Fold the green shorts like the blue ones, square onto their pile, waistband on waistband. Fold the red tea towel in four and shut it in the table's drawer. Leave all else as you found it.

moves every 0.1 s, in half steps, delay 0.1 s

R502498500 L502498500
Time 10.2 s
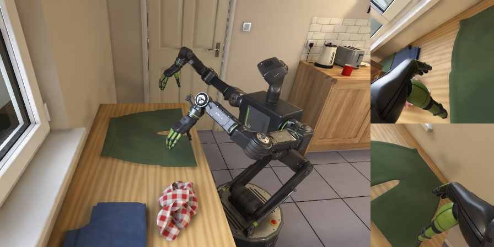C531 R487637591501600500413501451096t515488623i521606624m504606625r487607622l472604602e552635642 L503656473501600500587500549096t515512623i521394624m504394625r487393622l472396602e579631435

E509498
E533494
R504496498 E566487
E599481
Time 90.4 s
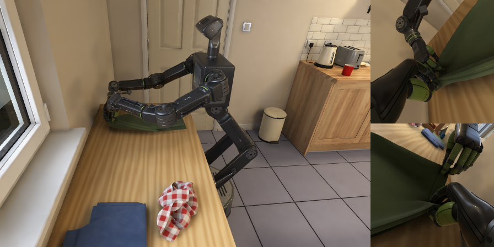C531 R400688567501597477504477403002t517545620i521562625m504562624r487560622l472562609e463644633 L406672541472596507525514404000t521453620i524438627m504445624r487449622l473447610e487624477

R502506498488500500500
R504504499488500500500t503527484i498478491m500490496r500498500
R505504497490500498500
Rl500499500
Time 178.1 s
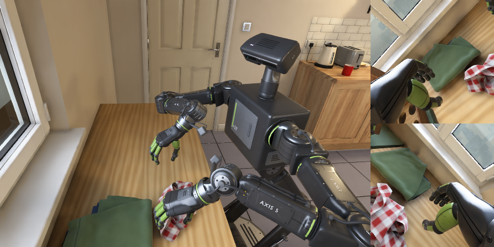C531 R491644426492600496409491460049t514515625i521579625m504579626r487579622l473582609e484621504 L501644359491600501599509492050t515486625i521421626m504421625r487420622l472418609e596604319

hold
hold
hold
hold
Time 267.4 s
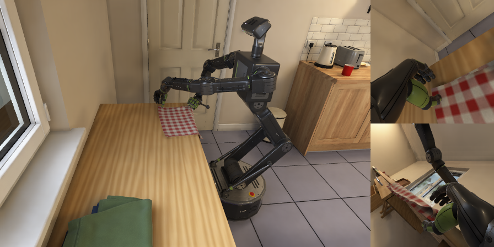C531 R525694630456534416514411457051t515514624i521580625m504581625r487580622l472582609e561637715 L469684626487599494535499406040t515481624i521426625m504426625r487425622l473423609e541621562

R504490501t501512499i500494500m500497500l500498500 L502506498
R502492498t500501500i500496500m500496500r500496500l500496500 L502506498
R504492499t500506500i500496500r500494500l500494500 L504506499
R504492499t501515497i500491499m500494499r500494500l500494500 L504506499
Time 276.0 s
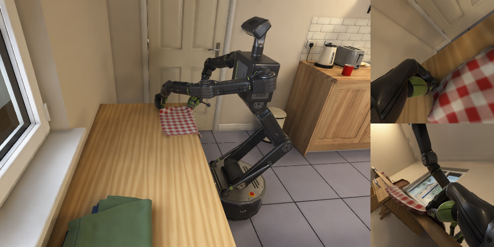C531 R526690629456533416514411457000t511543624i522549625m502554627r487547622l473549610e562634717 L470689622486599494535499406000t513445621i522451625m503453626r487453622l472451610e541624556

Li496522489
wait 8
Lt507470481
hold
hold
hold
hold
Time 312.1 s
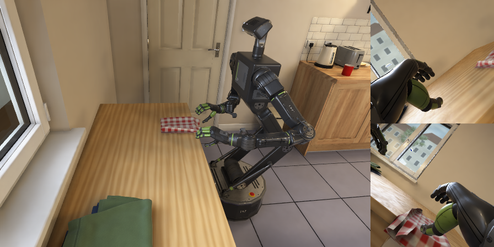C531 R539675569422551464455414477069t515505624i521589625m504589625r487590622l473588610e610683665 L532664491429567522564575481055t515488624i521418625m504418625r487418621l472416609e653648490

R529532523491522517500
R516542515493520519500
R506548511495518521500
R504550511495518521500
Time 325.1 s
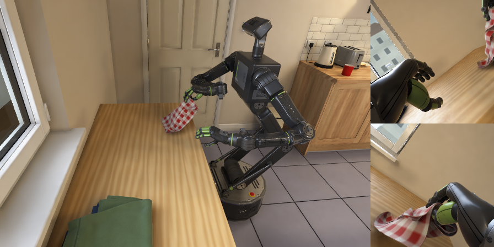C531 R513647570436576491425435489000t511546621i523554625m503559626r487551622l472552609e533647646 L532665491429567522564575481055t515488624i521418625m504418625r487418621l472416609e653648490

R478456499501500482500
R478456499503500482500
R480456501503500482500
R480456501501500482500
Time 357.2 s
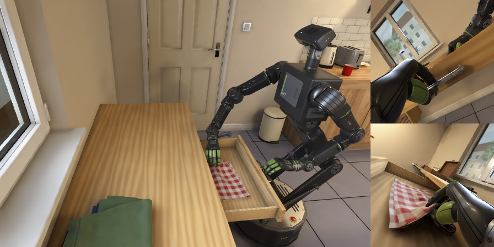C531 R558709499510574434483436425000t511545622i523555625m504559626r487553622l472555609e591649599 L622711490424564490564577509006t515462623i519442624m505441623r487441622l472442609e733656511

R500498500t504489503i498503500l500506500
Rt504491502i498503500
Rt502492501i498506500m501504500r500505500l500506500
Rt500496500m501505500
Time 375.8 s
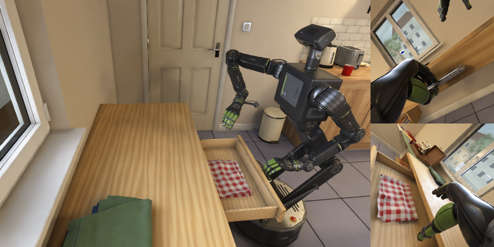C531 R575667535468587462466452419096t515490624i521603625m504604625r487605622l472603603e588600640 L622711490424564490563577509006t517463623i522442624m505442624r488441622l472442609e733656511

R497480572487520508500
R494484574487522508500
R495488572489522506500
R497490572489522504500
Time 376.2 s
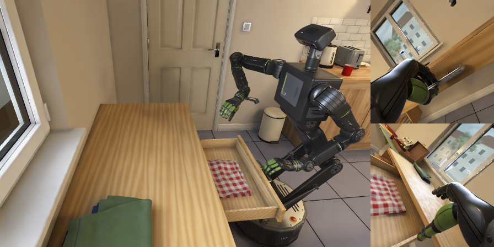C531 R573663552456581460456442431096t515490624i521603625m504604625r487605622l472603603e601608658 L622711490424564490563577509006t516463623i522442624m505442624r488441622l472442609e733656511

R497490570489520504500e568512557
R497494556491516505500
R498496538493512503500
R497498518498506502500
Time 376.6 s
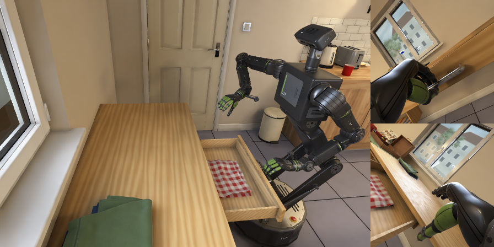C531 R573661565449576460450436442096t515490624i521603625m504604625r487605622l472603603e614610668 L622711490424564490563577509006t516463623i522442624m505442624r488441622l472442609e733656511

R497498504
hold
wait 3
R499500496
R497500495
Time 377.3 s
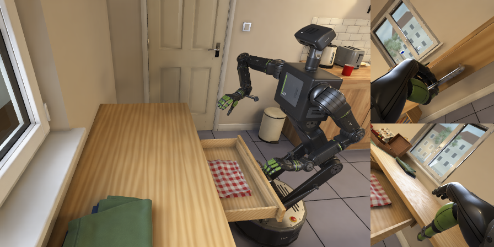C531 R573661565448576461450436442096t515490624i521603625m504604625r487605622l472603603e614610669 L622711490424564490563577509006t516463623i522442624m505442624r488441622l472442609e733656511

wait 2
Lt503470485i498522489
hold
L498498500
L494498499
L488498498500500500500
L482498497
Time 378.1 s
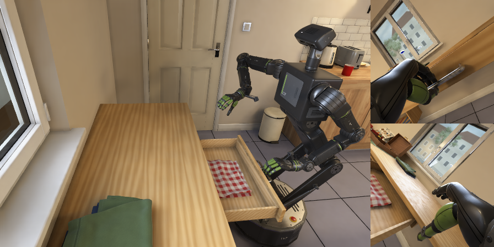C531 R572661565448576461450436442096t515490624i521603625m504604625r487605622l472603603e614610669 L622711490424564490564577509006t516463623i522443624m505442624r488441622l472442609e733657511

L474498496
L470498497
L466498497
L464498494e483522489
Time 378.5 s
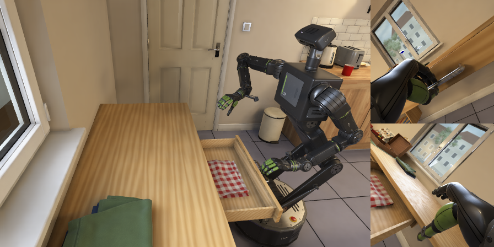C531 R572661565448576461450436442096t515490624i521603625m504604625r487605622l472603603e614610669 L618711490424564489564577509006t516463623i522443624m505442624r488441622l472442609e730660510

L460498494e480524487
L456498495e476524488
L456498495e475524490
L456498495
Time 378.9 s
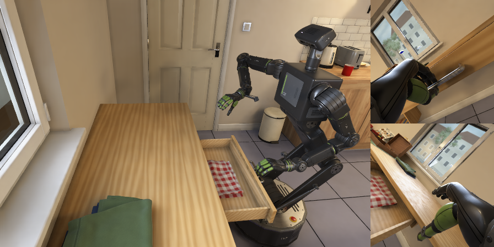C531 R572661565448576461450436442096t515490624i521603625m504604625r487605622l472603603e614610669 L610711489424564489564577509006t516463623i522443624m505442624r488441622l472442609e725665507

L458498495
L458498495
L458498495
L460498496
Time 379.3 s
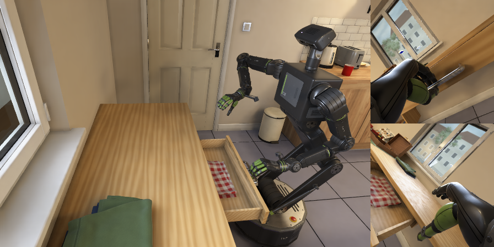C531 R572661565448576461450436442096t515490624i521603625m504604625r487605622l472603603e614610669 L601711487424564489564577508006t516463623i522443624m505442624r488441622l472442609e719670506

L466498497
L472498496
L476498496
L480498499
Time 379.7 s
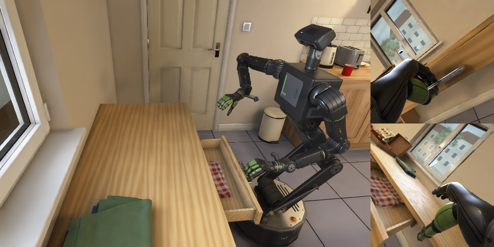C531 R572661565448576461450436442096t515490624i521603625m504604625r487605622l472603603e614610669 L595711486424564489564577508006t516463623i522443624m505442624r488441622l472442609e715673505

L486498500
hold
hold
hold
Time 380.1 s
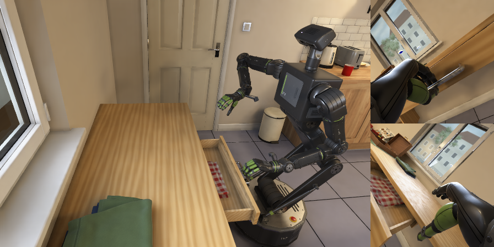C531 R572661565448576461450436442096t515490624i521603625m504604625r487605622l472603603e614610669 L593711486424564489564577508006t516463623i522443624m505442624r488441622l472442609e714673505

L494498499
L492498499
L486498500
L482498499
L476498498
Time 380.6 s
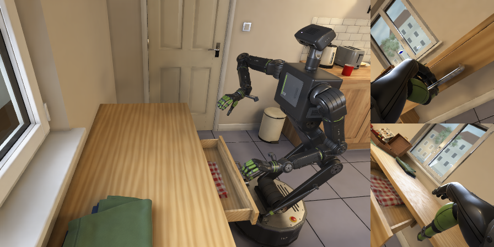C531 R572661565448576461450436442096t515490624i521603625m504604625r487605622l472603603e614610669 L591711486424564489564577508006t516463623i522443624m505442624r488441622l472442609e712674504

L472498498
L468498497
L464498496
L460498496e468516485
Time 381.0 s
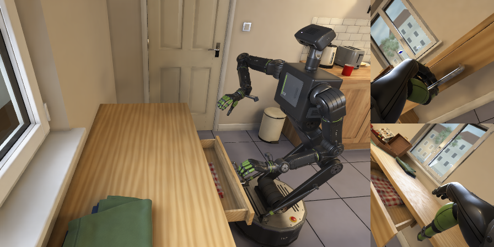C531 R572661565448576461450436442096t515490624i521603625m504604625r487605622l472603603e614610669 L585711485424564489564577508006t516463623i522443624m505442624r488441622l472442609e707677503

L456498495
L454498495
L454498495
L454498495
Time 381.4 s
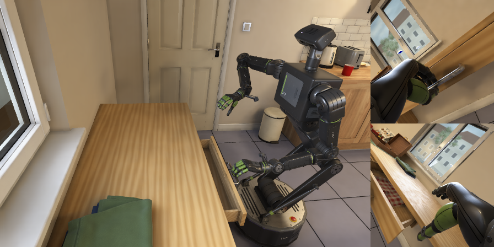C531 R572661565448576461450436442096t515490624i521603625m504604625r487605622l472603603e614610669 L576711484424564489564577508006t516463623i522443624m505442624r488441622l472442609e699680500

L454498495
L452498494
L454498495
L454498495
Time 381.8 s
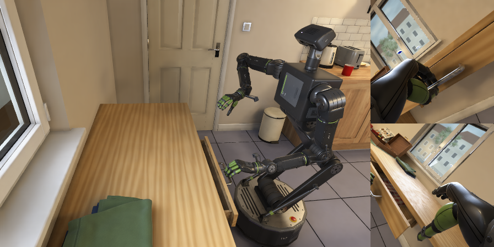C531 R572661565448576461450436442096t515490624i521603625m504604625r487605622l472603603e614610669 L567711482424564489564577508006t516463623i522443624m505442624r488441622l472442609e691683499

L456498495
L458498495
L460498496
L464498496
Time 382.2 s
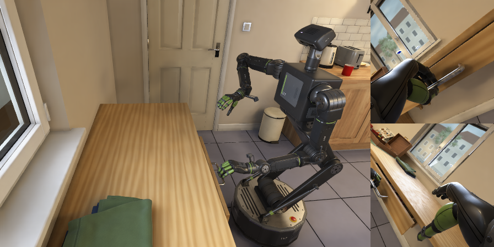C531 R572661565448576461450436442096t515490624i521603625m504604625r487605622l472603603e614610669 L558711481424564489564577508006t516463623i522443624m505442624r488441622l472442609e682684497

L468498497t504469484m500508496
L472498498
L474498498
L478498499
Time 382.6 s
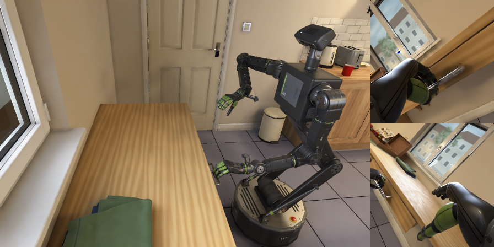C531 R572661565448576461450436442096t515490624i521603625m504604625r487605622l472603603e614610669 L552711480424564489564577508006t516463623i522443624m504442624r488441622l472442609e677684497

L480498499
L484498499
L486498500
L488498500
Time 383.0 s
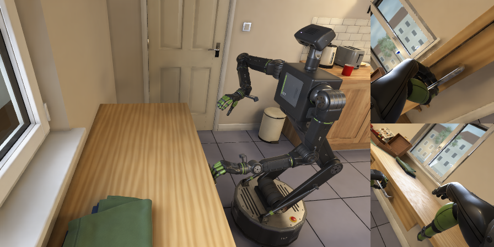C531 R572661565448576461450436442096t515490624i521603625m504604625r487605622l472603603e614610669 L549711480424564489564577508006t516463623i522443624m504442624r488441622l472442609e673684496

L492498501
L494498501
L494498501
hold
L494496501
hold
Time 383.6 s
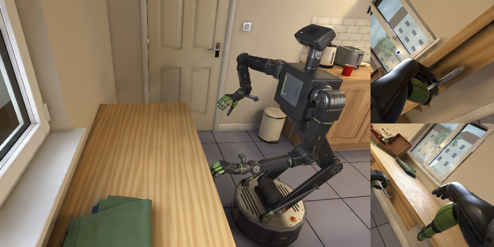C531 R572661565448576461450436442096t515490624i521603625m504604625r487605622l472603603e614610669 L548711480424564489564576508005t516463623i522444624m504442623r488442622l472442609e672684496

hold
Lt503476489i498516493m501505498r500502499
L498496502t501491497i499505498m500502499r500501500
L500496502t500501500i501499500m500499500r500499500l500499500
L502496500
Lt500502500i501497500m500497500r500496500l500496500
Lt501505499i500495500m500495500r500493500l500493500
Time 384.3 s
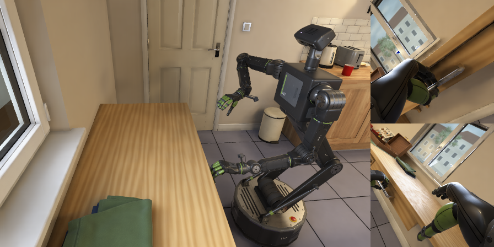C531 R572661565448576461450436442096t515490624i521603625m504604625r487605622l472603603e614610669 L547711480424564489564577508010t515466623i522442624m504441623r488441621l472441609e672684496

L502498498t500509500i500490501m500492501r500491500l500492500
Lt500508501i499492501m500493502l500491500
L502500498t499505501
Lt500504501i499496501m500496501r499496500l500494500
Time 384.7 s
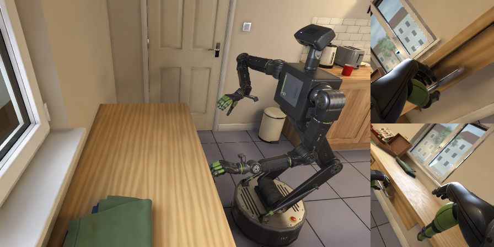C531 R572661565448576461450436442096t515490624i521603625m504604625r487605622l472603603e614610669 L548711480424564489564577508026t515474624i521433625m504433624r488432621l472431609e672684496

Lm500497501l500497500
L502498498t500504500i500495500m500495500r500496500l500496500
L504498499i500497500r500497500
hold
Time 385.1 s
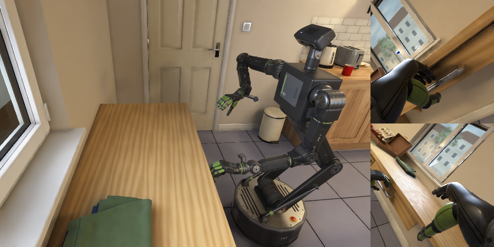C531 R572661565448576461450436442096t515490624i521603625m504604625r487605622l472603603e614610669 L548711480424564489564577508035t515478624i521429625m504429625r488428622l472426609e673684496

hold
L502498500i500499500
L512490500
L526478502t500501500m500499500r500499500l500499500
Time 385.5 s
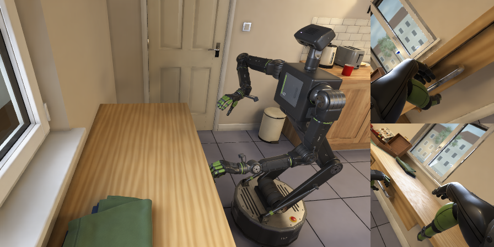C531 R572661565448576461450436442096t515490624i521603625m504604625r487605622l472603603e614610669 L549710480424564489564577508037t515479624i521427625m504427625r487427622l472425609e674684496

L540468504
L550458504t500506500i500494500m500494500r500494500l500493500
L560448503
L565444500502502500500t500506500i500495500m500494500r500495500e573488451
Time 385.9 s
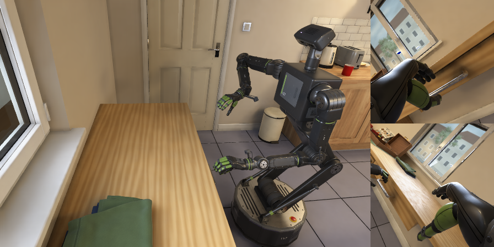C531 R572661565448576461450436442096t515490624i521603625m504604625r487605622l472603603e614610669 L559702482424564489564577508046t515484624i521422625m504423625r487422622l472419609e686684494

L564446492500504498500t500507500i500493500m500493500r500493500l501496500e570480416
L565446484500506498500i500495500m500495500r500495500l500496500
L563448484503508496500t500509500i500491500m500491500r500491500l501493500
L557452483503508496500t500505500i500496500m500496500r500496500l500495500
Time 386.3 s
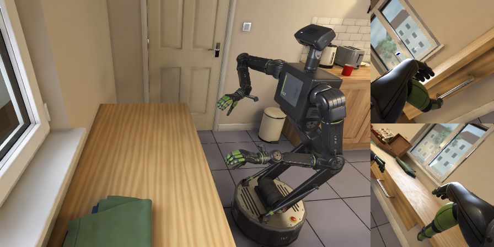C531 R572661565448576461450436442096t515490624i521603625m504604625r487605622l472603603e614610669 L574690479425566493566575506061t515491624i521415626m504415625r487415622l472413609e701678475

L550454482501508496500t500510500i500491500m500490500r500490500l501493498
L544454479501506496500t500504500i500496500m500496500r500496500l500496499e534446412
R500500500 L542454476501506496500t500511500i500489500m500489500r500489500l500492497e529436407
L540454476499508496500t500505500i500495500m500496500r500496500l499494498e526428413
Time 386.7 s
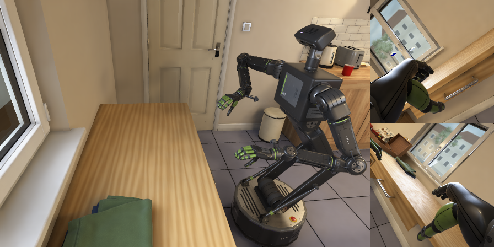C531 R572661565448576461450436442096t515490624i521603625m504604625r487605622l472603603e614610669 L584680475427568497568573503078t515500624i521406626m504407625r487406622l473406608e709665456

L534460479501506494500t500511499i500492500m500489500r500489500l499491496e518432424
L527466484501504496500i500494499e510438437
L513480492l500495497e503464466
L502492498i500498499e500490490
